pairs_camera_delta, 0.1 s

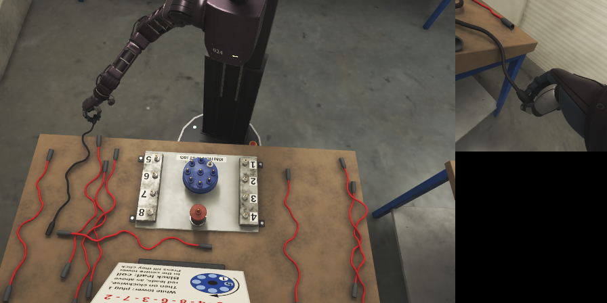R -572 -141 1457, -8 66 74, -95 16 -25, 13, tips 13 24 105, 20 52 105, 5 49 106, -8 36 47, -18 35 43. Base. Camera 2069, 8 -44 -90

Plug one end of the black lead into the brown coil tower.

position x=+0 y=+0 z=+0 rotation rx=+0.1 ry=+0.0 rz=+0.0 grip=-13 thumb thumb_x=+1 thumb_y=+15 thumb_z=-4 index index_x=-1 index_y=-4 index_z=-1 middle middle_x=-1 middle_y=-9 middle_z=-5 ring ring_x=+0 ring_y=-1 ring_z=+1 little little_x=+0 little_y=+0 little_z=+0 | base forward=+0 left=+0 turn_left=+0.0
